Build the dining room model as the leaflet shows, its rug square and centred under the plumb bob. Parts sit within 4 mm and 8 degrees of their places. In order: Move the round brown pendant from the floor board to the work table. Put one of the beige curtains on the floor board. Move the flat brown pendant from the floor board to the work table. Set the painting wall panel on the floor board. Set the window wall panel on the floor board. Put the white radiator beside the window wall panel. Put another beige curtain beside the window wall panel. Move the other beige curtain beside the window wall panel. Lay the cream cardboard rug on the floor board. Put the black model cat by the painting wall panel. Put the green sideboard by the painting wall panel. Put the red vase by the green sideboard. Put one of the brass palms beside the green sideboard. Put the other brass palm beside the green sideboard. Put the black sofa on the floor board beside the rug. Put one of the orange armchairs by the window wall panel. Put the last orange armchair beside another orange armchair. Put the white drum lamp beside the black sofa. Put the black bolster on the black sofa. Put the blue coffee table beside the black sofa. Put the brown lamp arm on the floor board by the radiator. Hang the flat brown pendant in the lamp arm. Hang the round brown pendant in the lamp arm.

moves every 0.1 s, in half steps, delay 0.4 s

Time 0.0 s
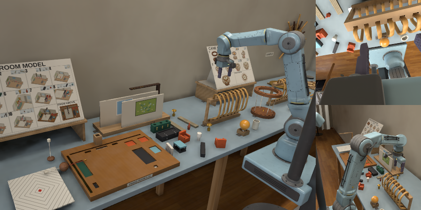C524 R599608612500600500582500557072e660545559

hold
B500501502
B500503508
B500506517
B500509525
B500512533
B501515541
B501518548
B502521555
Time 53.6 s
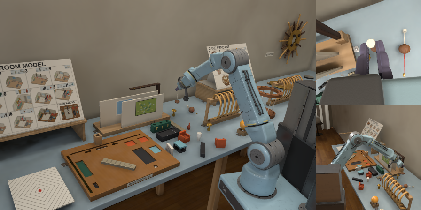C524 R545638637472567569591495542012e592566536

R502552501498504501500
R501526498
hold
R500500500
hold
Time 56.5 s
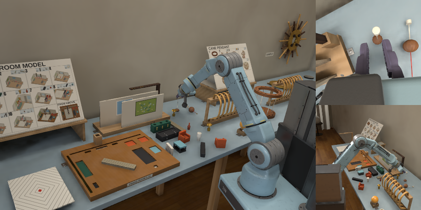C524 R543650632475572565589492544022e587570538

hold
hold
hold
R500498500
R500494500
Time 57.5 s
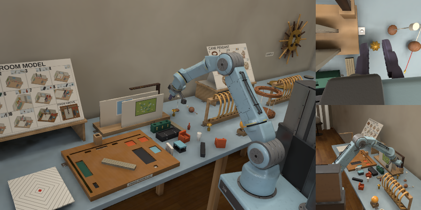C524 R533647623478583551569476568022e587569538

R500450500e502456499
R500456500e500458500
R500460500e499460502
R500460500e499460502
R500458500e500460500
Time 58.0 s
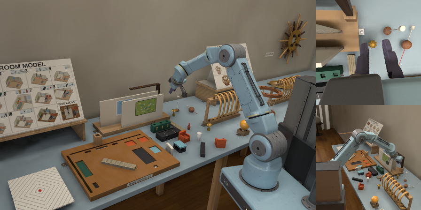C524 R533635623478583552569476568022e588558538

R500460500e500460500
R500464500e498462501
R500462500e498460501
R500458500e500458500
R500458500e500458500
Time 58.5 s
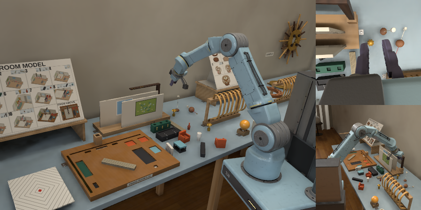C524 R533625623478583552569476568022e588547538

R500460500e499460502
R500460500e499460502
R500460500e500460500
R500462500e498460499
R500460500e500460500
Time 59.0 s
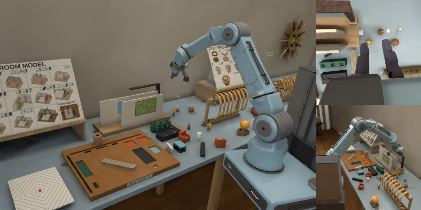C524 R533614623478583552569476568022e588535538

R500460500e500460500
R500460500e500460500
R500462500e499460502
R500468500e497462503
R500476500e497468503
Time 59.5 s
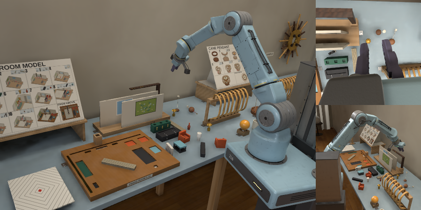C524 R533602623478583552569476568022e588524538

R500488500e498482501
Re500496500
hold
hold
hold
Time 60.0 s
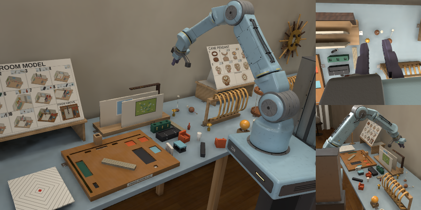C524 R533596623478583551569476568022e587516538

hold
R477518479500490485500
R452536456500478469500
R433550440501464452500
R433554436497452441500
R435554435492446438500
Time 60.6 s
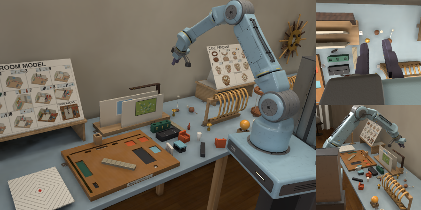C524 R533596623479583551568475569022e585516538

R438550437488446437500
R441546442483446439500
R439548442479444440500
R438550437474444443500
R435550435471448448500
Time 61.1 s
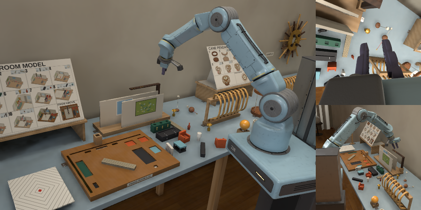C524 R514611605505590543511456589022e566528535

R438548439472456457500
R446546448476466466500
R468542466485478479500
R488540484492490492500
R499524498
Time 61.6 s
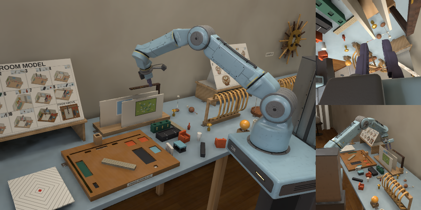C524 R497624589533589531451488586022e546551533

hold
R500500500500500500500
hold
R502504501
R511522507
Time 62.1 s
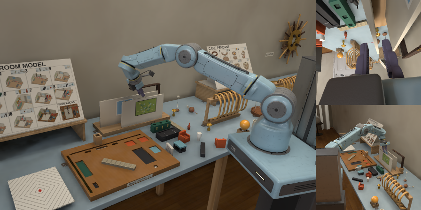C524 R492632584538588528442499581022e540562531

R519542514
R519544514
R514532510
R505516512
R497506512
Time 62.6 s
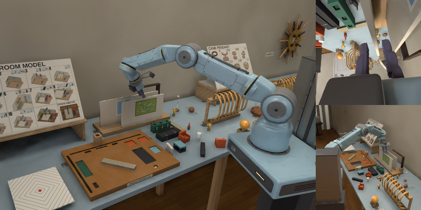C524 R495638586538588528442500581022e541563533

R494500507
R498500501
hold
R500500500500500500478
hold
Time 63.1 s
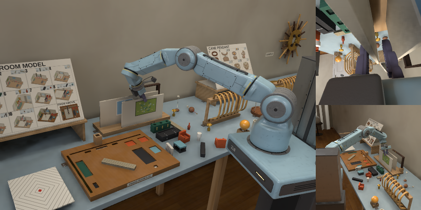C524 R495641588538588528442499581022e541566535

hold
hold
hold
hold
hold
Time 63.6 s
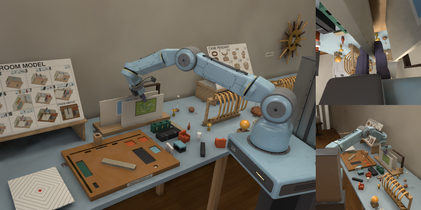C524 R495641588538588528442499581007e541566535

hold
R500478500
R498454499
R493444496500498500500
R490446491499496502500
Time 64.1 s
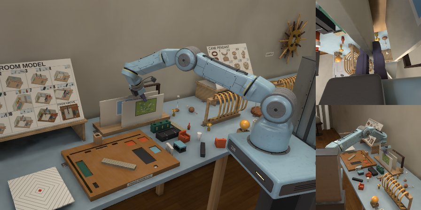C524 R495641588538588528442499581007e541566534

R487442486498490501500
R489438480495484503500
R482450466495482505500e514452487
R474466449495478505500
R460482425495468505500
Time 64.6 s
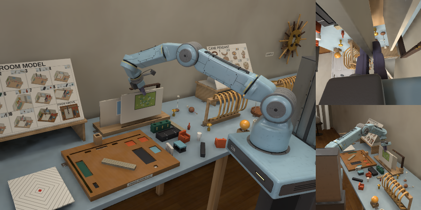C524 R493626586536589529438500578007e542558532

R448492401492458508500
R445498390491452510500
R447500392494448509500
R446500394495446509500
R447498396499446510500
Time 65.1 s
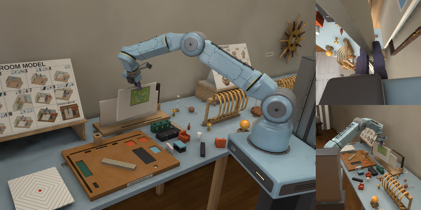C524 R485620569524592531420500560007e544546525

R449498399502444509500
R447498398502444507500e496488468
R446498396504446507500
R446496396508448508500
R445498390511448507500
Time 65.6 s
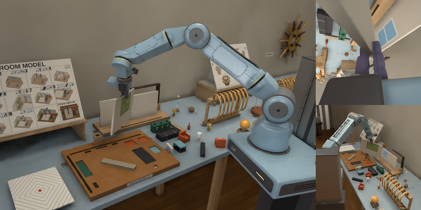C524 R470620541499594535401494513007e544538513

R445498390511450507500
R444498385512454508500
R444498385513462506500
R446500388509474505500
R447500390505482504500
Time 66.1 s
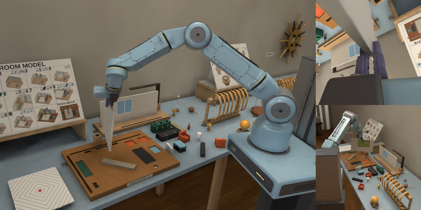C524 R453619509473589536410489459007e540538501

R455502401
R461512415500498500500
R474534443
R486554469
R494562490e483542495
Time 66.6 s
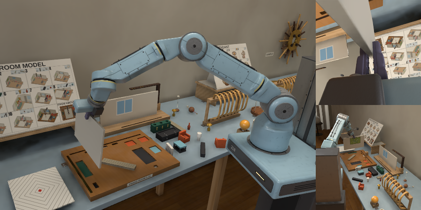C524 R439620479464586536419490442007e533547482

R499558496e487534503
R500534500
R500510500
hold
hold
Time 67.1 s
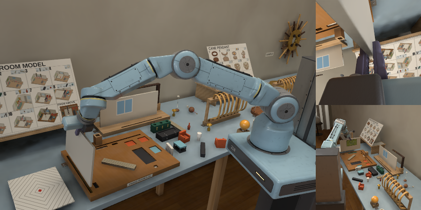C524 R436633473464586536419490442007e528560476

R502504501
R502508501
R500510500
R500506500
R504504501
R506502502
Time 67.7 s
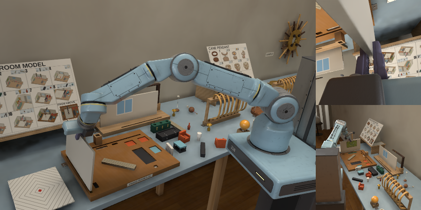C524 R436635473464586535419490442007e527561477

R506502500
R506500500
R504502501501500498500
R499506502499500496500
R494508500502500494500
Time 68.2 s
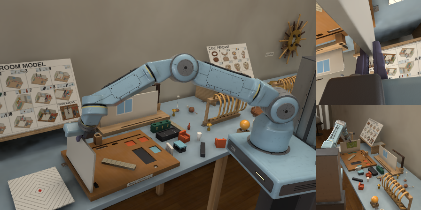C524 R437637473464586535419490442007e527561477

R491508495504498493500
R484510491508500488500
R480508490508500486500
R488512492
R495512496502500499500
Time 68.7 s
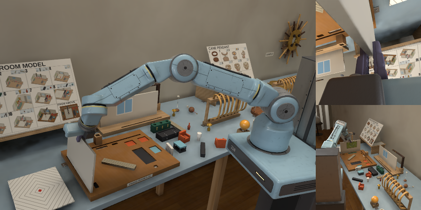C524 R436638473466587536419493442007e526564476

R498506499
hold
R500500500
hold
R500502500500500500510
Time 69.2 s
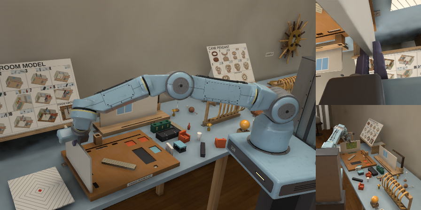C524 R433641472473588539418500442007e524576471

R500502500500500500505
hold
hold
hold
hold
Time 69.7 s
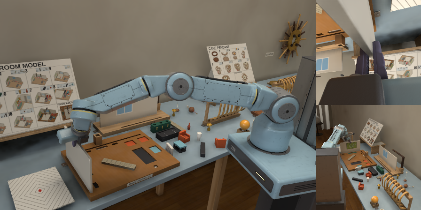C524 R434641472473588539418500442014e524576471

R500500500500500500512
hold
hold
hold
hold
hold
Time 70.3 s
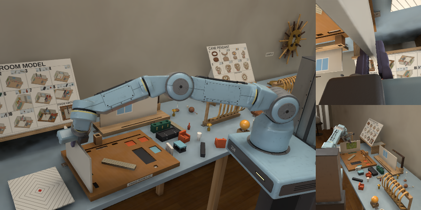C524 R433641472473588539418500442016e524576471

hold
R506492502
R514484502
R518466495
R517454490
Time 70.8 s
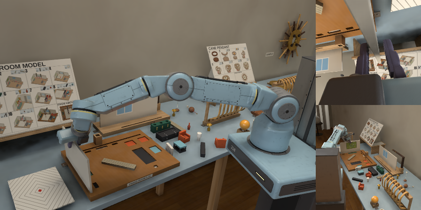C524 R433641472473588539418500442024e524576471

R519456507
R523470535498502501500
R540484557493508502500
R561492564490516506500
R579496574483524508500e539412577
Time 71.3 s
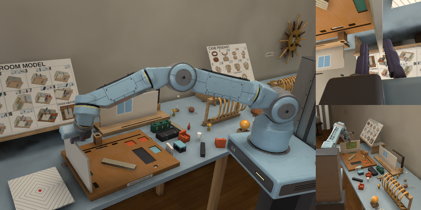C524 R437633471472588539418500442024e527563473

R587500582478530511500e547416585
R592500589474534512500
R594498588472538511500
R587498590471542509500
R581500597469546508500
